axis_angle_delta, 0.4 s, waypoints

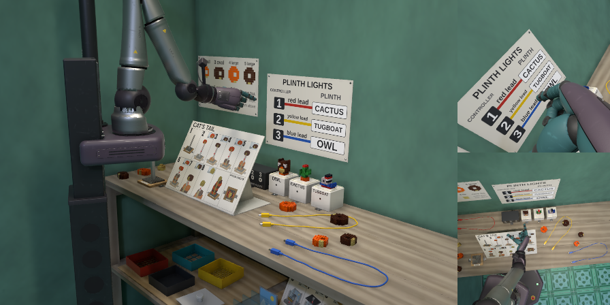R 450 82 394, 59 77 -26, 78 -62 -5, 72, tips 15 -12 123, 16 105 124, 6 44 74, -10 40 66, -22 39 60. Base. Camera -92 -1512 602, 29 93 -24, 95 -30 0

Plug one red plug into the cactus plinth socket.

position: 0.0 0.0 0.0; rotation: 0.86 -0.51 -0.02 0.1; gripper: 7.2; thumb: 0.0 0.0 0.0; index: 0.0 0.0 0.0; middle: 0.0 0.0 0.1; ring: 0.0 0.0 0.0; little: 0.1 0.0 0.0
base: 3.6 6.7 -0.1
